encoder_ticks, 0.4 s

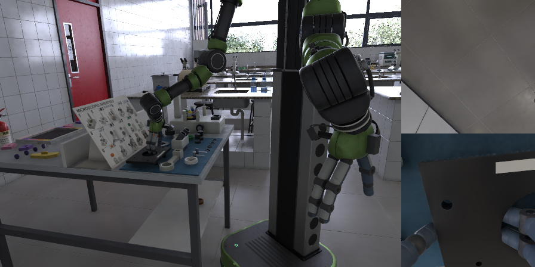R joints 2 14 54 -33 -93 -39, 485 -310 36, 10 -10 -99, 71 70 0, 56, tips 0 -35 145, 12 37 146, -12 38 147. L joints 41 33 50 -27 -113 -45, 443 594 175, 0 0 -100, -100 0 0, 126, tips 0 75 145, 12 -74 147, -12 -74 147. Torso joints 819. Base. Camera 889 856 438, -47 -84 -27, -87 50 -4
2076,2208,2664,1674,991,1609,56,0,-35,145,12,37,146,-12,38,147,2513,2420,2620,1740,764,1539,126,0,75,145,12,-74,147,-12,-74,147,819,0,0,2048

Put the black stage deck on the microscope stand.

2118,2121,2925,1667,835,1512,41,0,-8,137,12,14,141,-12,15,142,2513,2418,2624,1740,763,1537,126,0,75,145,12,-74,147,-12,-74,147,819,0,0,2048
